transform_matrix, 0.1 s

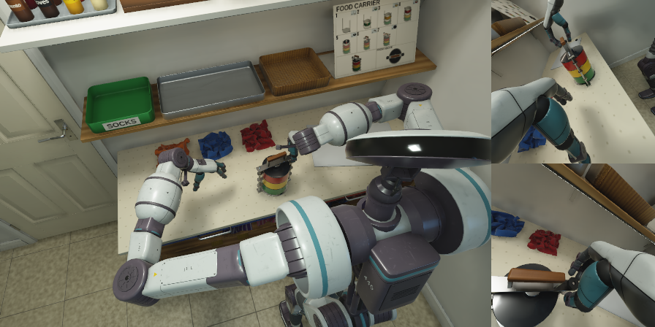R 536 -2 1018, -1 -1 -100, 95 -32 -1, 39, tips 21 28 153, 34 88 154, 9 87 155. L 543 388 951, 0 1 -100, -25 97 1, 119, tips 21 14 152, 30 -130 154, 6 -130 154. Base. Camera -160 389 2036, 56 -14 -81, -27 -96 -2
right matrix: 0.318 0.948 -0.012 0.536 0.948 -0.318 -0.013 -0.002 -0.016 -0.007 -1.000 1.018; gripper: 0.039; thumb: 0.021 0.028 0.153; index: 0.034 0.088 0.154; middle: 0.009 0.087 0.155
left matrix: -0.968 -0.252 -0.002 0.543 -0.252 0.968 0.006 0.388 0.000 0.006 -1.000 0.951; gripper: 0.119; thumb: 0.021 0.014 0.152; index: 0.030 -0.130 0.154; middle: 0.006 -0.130 0.154
base: 0.000 0.000 0.000

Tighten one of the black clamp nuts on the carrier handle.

right matrix: -0.060 0.998 -0.008 0.536 0.998 0.060 -0.005 -0.003 -0.004 -0.009 -1.000 1.019; thumb: 0.022 0.028 0.153
left matrix: -0.968 -0.252 -0.002 0.542 -0.252 0.968 0.008 0.387 0.000 0.008 -1.000 0.951
